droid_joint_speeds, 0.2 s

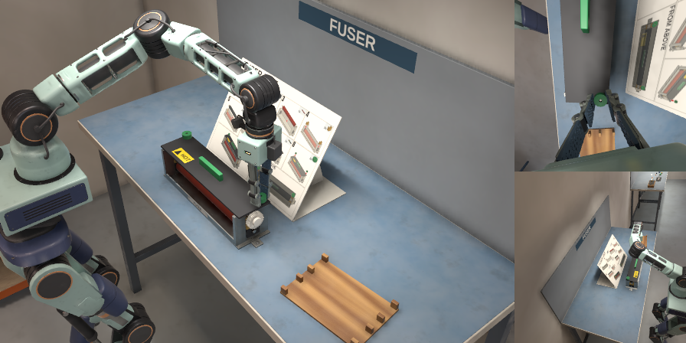R joints 2 67 -81 87 66 84 166, 419 -388 128, 0 1 -100, 95 32 0, 26. Torso joints 388. Base. Camera -201 -1255 1013, 46 65 -61, 81 -59 -2

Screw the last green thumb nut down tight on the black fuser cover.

[0.01, 0.01, 0.00, -0.03, -0.01, 0.02, 0.07, 0.87, 0.001, 0.000, 0.000, 0.00]
